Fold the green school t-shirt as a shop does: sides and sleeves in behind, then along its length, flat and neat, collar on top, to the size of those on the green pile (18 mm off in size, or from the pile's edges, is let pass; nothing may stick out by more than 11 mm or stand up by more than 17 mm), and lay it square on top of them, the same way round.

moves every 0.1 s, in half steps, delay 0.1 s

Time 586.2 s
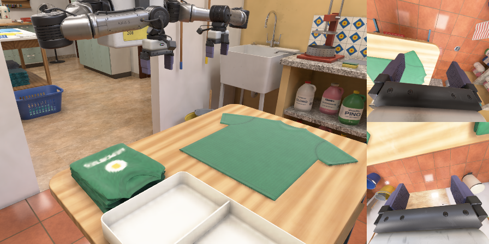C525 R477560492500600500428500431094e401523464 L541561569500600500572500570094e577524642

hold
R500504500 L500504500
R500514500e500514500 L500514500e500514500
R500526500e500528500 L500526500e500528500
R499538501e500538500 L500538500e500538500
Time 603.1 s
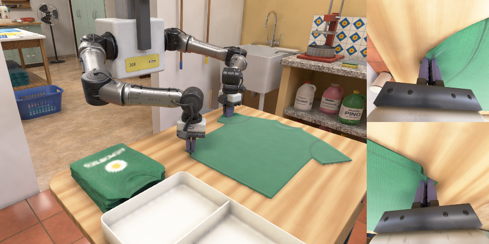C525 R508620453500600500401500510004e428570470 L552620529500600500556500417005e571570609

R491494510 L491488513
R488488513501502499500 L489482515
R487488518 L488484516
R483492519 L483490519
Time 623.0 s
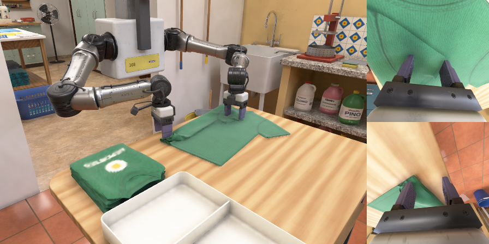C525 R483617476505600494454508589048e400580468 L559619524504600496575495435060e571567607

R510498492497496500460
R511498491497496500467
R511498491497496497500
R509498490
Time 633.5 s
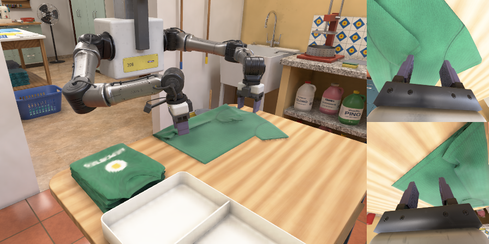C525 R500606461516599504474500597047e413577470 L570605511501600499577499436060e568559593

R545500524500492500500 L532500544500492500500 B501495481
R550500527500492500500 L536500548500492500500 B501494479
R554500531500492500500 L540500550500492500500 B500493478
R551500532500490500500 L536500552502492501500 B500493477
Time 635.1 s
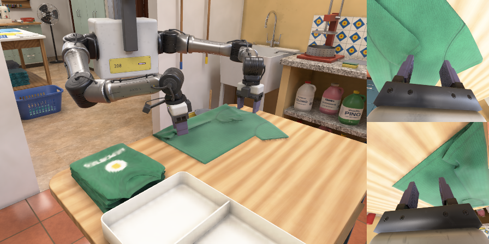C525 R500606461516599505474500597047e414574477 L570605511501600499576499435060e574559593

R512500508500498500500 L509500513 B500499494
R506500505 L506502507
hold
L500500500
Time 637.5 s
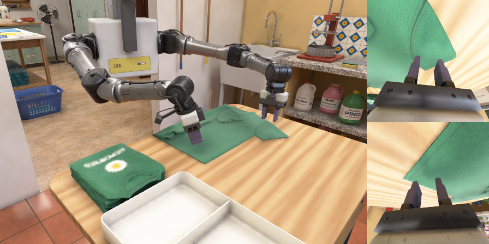C525 R514609447533594502493500600034e426572484 L589609490493599489585500447034e566562573

R522514481500508496500 L522518472495494502500
R520516481500508496500 L521520474495494502500
R518516484498506495500 L519520478495494502500
R512516488500506496500 L515518483
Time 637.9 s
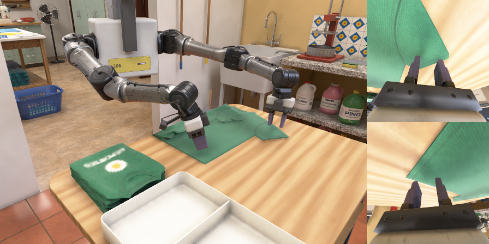C525 R518612444536593501498500600034e433571488 L593613485492599486587500450034e562564565

R508512493 L510514489497498501500
R504506495499502497500
L503502499
R500500500500500500500
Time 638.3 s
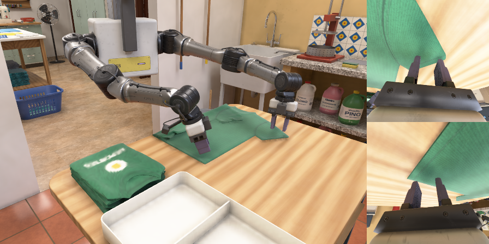C525 R519613443538593500500500600034e434570489 L595614484492598485587500451034e560564563

hold
R500500500
R500502500
R499510497 L500508500
R500518496 L502516501
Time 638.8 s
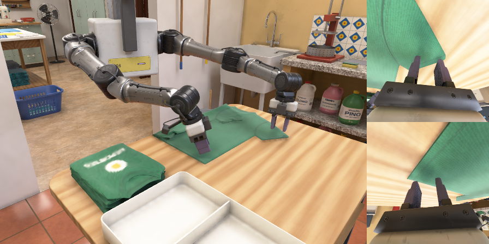C525 R519614443537593500500500600034e435570490 L595615484492598485587500451034e560564562

R500522496 L501520503
R500520496 L501520503
R499512497
L500504500
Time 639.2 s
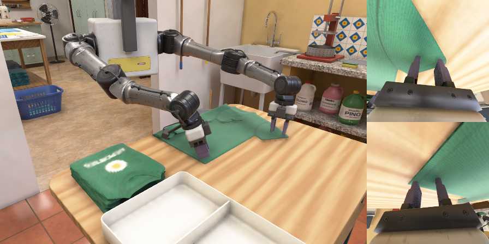C525 R519618442537593500500500600034e437571491 L595619484492599485587500451034e559566562

hold
hold
R500502500
L500502500
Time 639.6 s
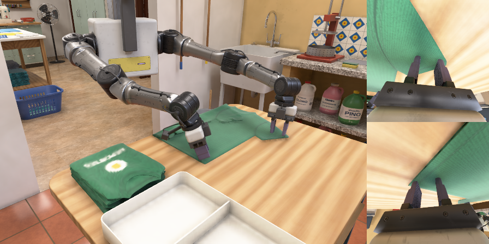C525 R519618442537593500500500600034e437571491 L595619484492599485587500451034e559566562

R502504501 L501504498
R503506499 L499506497
R503508499 L498506499
L500508500
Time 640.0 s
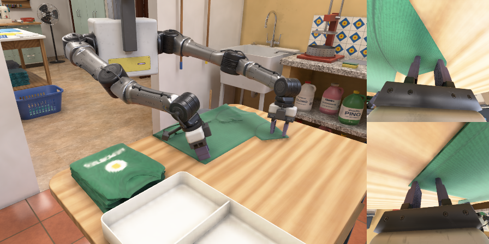C525 R519619441537593500500500600034e438570492 L595620484492599485587500451034e559567562

R501506503
L497506501
hold
hold
R498506504500500500490 L497506501500498500490
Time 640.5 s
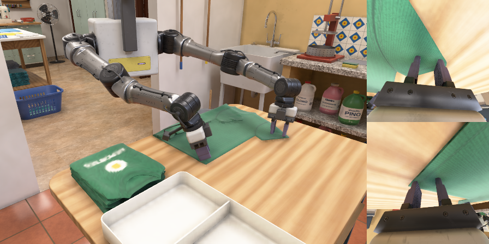C525 R520619441537593500500500600034e439570492 L595620484492599485587500451034e559567562

hold
R497506501 L497508501
hold
R499508502
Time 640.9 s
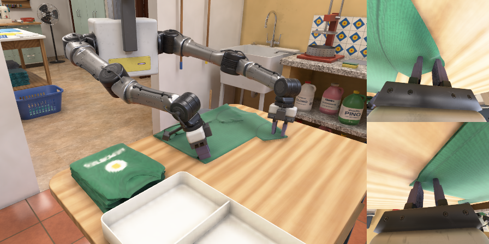C525 R520619441537593500500500600025e438570492 L595620483492599485588500452024e559567561

hold
hold
R497506503
L499506502
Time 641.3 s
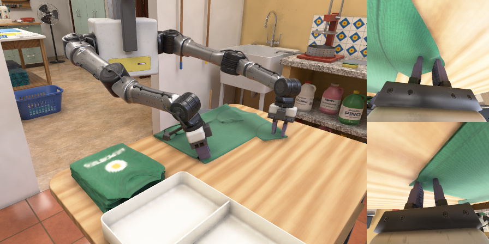C525 R520619441537593500500500600024e438570492 L595620483492599485588500452024e558567561

R499508502
R499508502 L498508504
hold
hold
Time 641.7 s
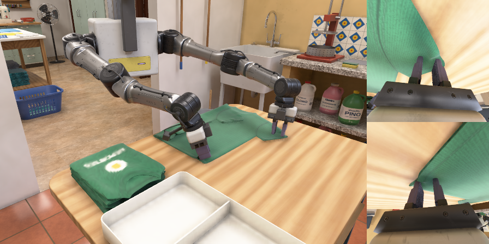C525 R520619441537593500500500600024e439570493 L595620483492599485588500452024e559567562

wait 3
R499510502
hold
R497508503
hold
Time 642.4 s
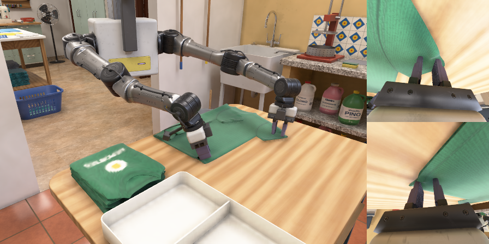C525 R520619441537593500500500600024e439570493 L595620483492599485588500452024e559567562

hold
R498510504
hold
hold
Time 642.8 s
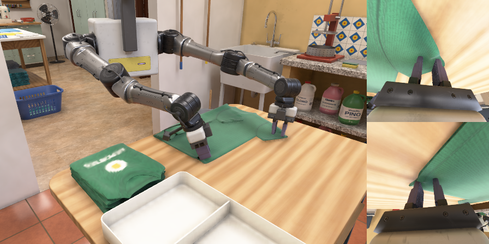C525 R520619441537593500500500600024e439570493 L595620483492599485588500452024e559567562

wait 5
R497508503
hold
R498510504
hold
hold
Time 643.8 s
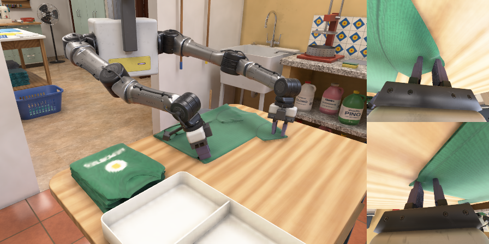C525 R520619441537593500500500600024e439570493 L595620483492599485588500452024e559567562

hold
R497508503
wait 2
R498510504
hold
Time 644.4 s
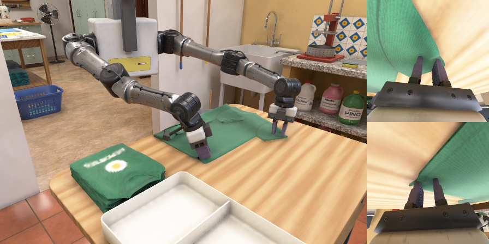C525 R520619441537593500500500600024e439570493 L595620483492599485588500452024e559567562

L499510502
hold
R497508503 L498508504
hold
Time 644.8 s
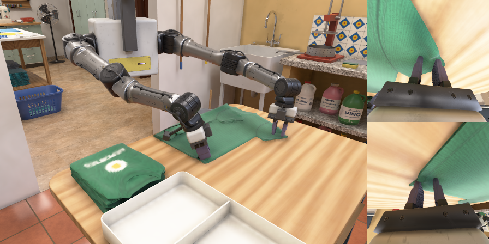C525 R520619441537593500500500600024e439570493 L595620483492599485588500452024e558567561

R498510504
hold
hold
hold
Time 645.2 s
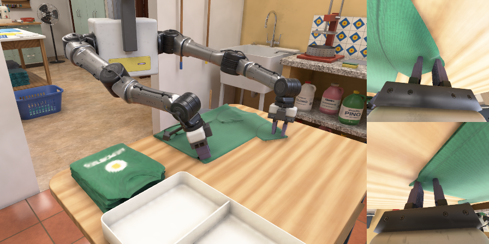C525 R520619441537593500500500600024e439570493 L595620483492599485588500452024e559567561

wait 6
R497510503501500498490 L498506504500500500490
L498508504
hold
hold
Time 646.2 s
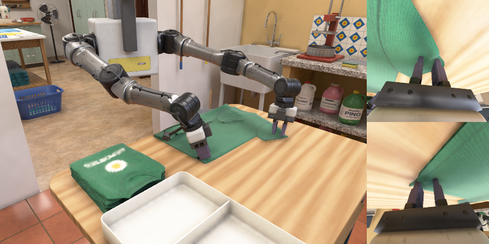C525 R520619441538592500500500600020e438570492 L595620483492599485588500452014e559567562

hold
hold
R498510504502500501497
hold
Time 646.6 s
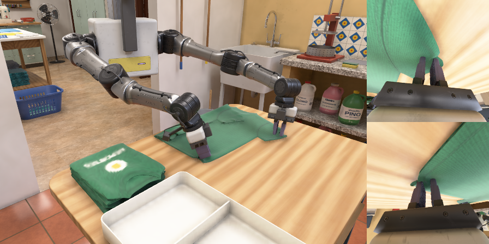C525 R520619441538593500500500600012e439570492 L595620483492599485588500452014e559567562

hold
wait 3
R497510503500500500494 L498508504499502502493
R497510503500500500494 L498508504499502502493
R497510503500502500494 L498508504500500500493
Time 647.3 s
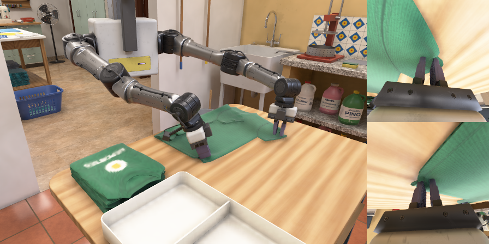C525 R520619441538593500500500600012e439570492 L595620483491598485587500451014e559567562

hold
hold
hold
L498510504500500500494
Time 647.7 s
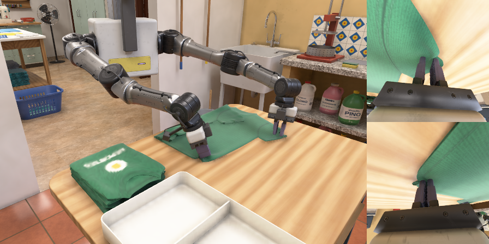C525 R520619441538592500501500600004e438570492 L595620483492598485587500451005e559567562

hold
L497508503
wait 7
L498510504
hold
hold
hold
R497512503 L497508503
hold
R497510503
hold
hold
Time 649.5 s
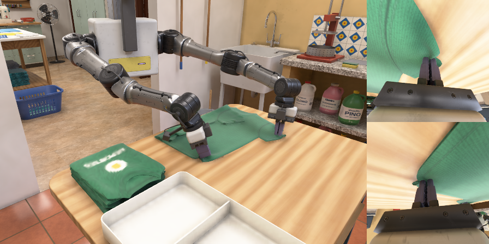C525 R520619441538593500501500600004e438570492 L595620483492598485587500452003e559567562

hold
hold
L498510504
hold
hold
hold
L497508503
hold
hold
hold
hold
L498510504500500500495
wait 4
L497508503
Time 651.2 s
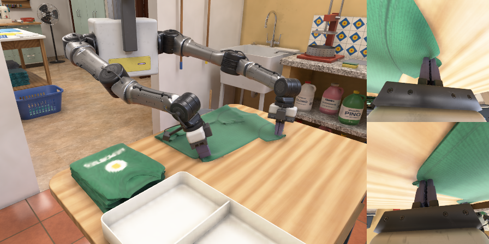C525 R520619441538593500501500600004e438570492 L595620483492599485588499452002e559567562

hold
hold
hold
L498510504
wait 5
L498508504
hold
hold
R497510503500496500500 L498502504
R497508503500494500500 L498496504500502500500
R497504503500492500500 L496488505498504499500
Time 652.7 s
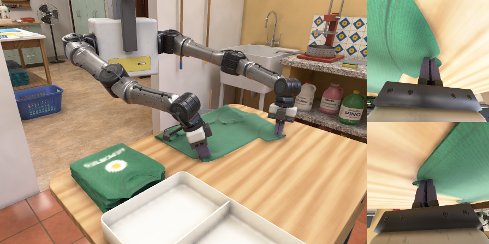C525 R520619441538592500499500600004e439570492 L595619484492598485587499451002e559567562

R497500503498488499500 L496478505499506497500
R497498503498486499500 L497474505499506497500
R497494501499484497495 L496472505499506497500
R499492502499484497500 L495470506500506496500
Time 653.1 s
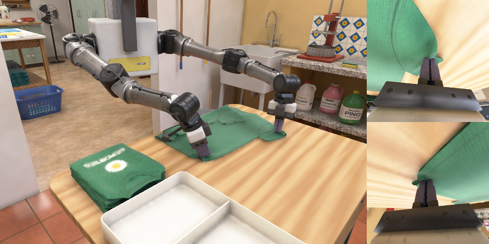C525 R519618442539592503490501599003e439569492 L594615484493598484585498448002e562565566

R497490501497486497500 L493470510500506496500
R497492503497486497500 L490474513497506497500
R496494505499484497500 L487476514497506497500
R496494505498484499500 L487476514500506496500
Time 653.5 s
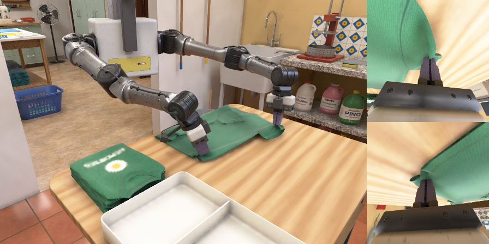C525 R519616443541591507477503597002e437570491 L592608487496598483582494444002e565563572

R496492505496486498500 L487476514500506496500
R494492504497486497500 L487476514500506496500
R493494506499486497500 L484478517499506497500
R495494506498486499500 L483482518497506497500
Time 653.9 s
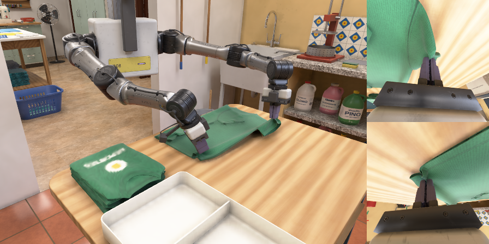C525 R518615443541591509468505595002e434571489 L589603490499599483580491440002e568561577

R497494505498486499500 L483484518498506495500
R496496505498486499500 L484484521500506496500
R493494506498486499500 L482486520500506496500e511490523
R493496506498486499500 L483488518e510488527
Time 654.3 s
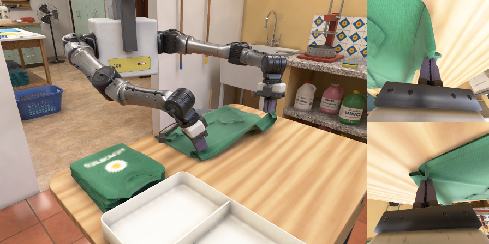C525 R517613445541591512457507590002e432572488 L585599494502598482576487437002e571560583

R496498505500488500500 L484490517499504497500
R497498505500492500500 L487492514499504497500
R498498504498494499500 L491496509
L496498505
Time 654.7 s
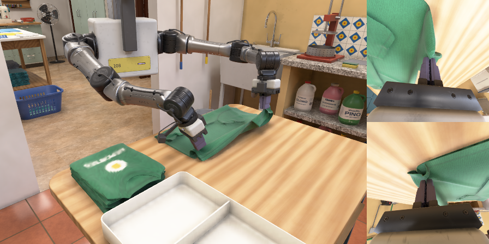C525 R516613446540590514451508587002e431572487 L582597497503598481575485435002e572559587

hold
R500500500
hold
hold
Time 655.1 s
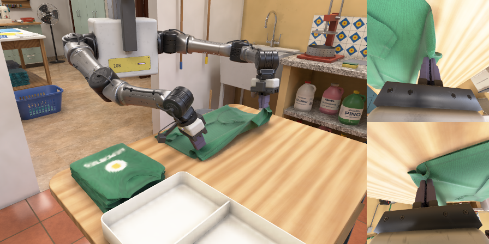C525 R516613446540590514451508587002e431572487 L581597498503598481575485435002e572559587

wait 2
R498500499
R496500498 L497500497501502498500 B500500501
R491500496 L494500493 B500500503
R487500494500502500500 L492500488500502500500 B500500506
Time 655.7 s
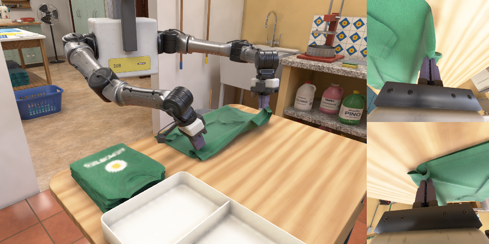C525 R515613446540590514450508586002e430573487 L581597497503598482574485435002e572559587

R483500490500504500500 L489500482500504500500 B500500508
R479500488500504500500 L486500478500504500500 B500500510
R474500485500504500500 L482500473500504500500 B500500512
R469500482500506500500 L479500470500506500500 B500500514
